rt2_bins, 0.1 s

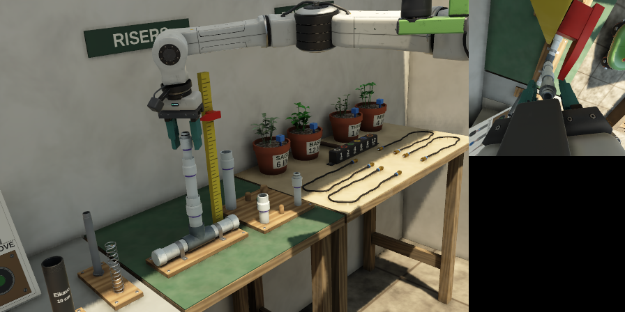R 961 151 289, 4 -13 -99, -96 -27 0, 46. Base. Camera 276 982 619, 52 -79 -33, -85 -53 -8

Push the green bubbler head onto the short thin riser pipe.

0 126 131 131 128 128 128 131 128 128 128
